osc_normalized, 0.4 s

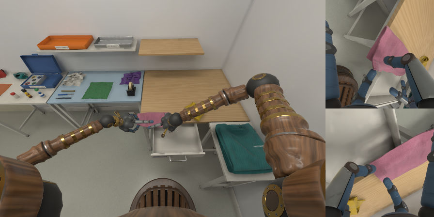R 605 -35 829, 45 14 -88, 85 25 47, 34, tips 0 -27 179, 146 0 157, 0 27 179, -146 0 157. L 606 202 832, 43 -44 -79, 88 3 47, 34, tips 0 27 179, 143 0 160, 0 -27 179, -146 0 158. Base. Head 0 52. Camera 112 2 1659, 61 0 -79, 0 -100 0

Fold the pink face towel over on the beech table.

[-0.101, -0.044, 0.158, -0.001, -0.033, -0.039, 0.60, 0.000, -0.007, 0.000, 0.000, 0.000, 0.000, 0.000, 0.014, 0.000, 0.000, 0.000, 0.000, -0.038, 0.061, 0.073, -0.027, -0.106, -0.173, 0.60, 0.000, 0.012, 0.000, 0.000, 0.000, 0.000, 0.000, -0.014, 0.000, 0.000, 0.000, 0.000, 0.000, 0.000, 0.000, 0.000, 0.000]
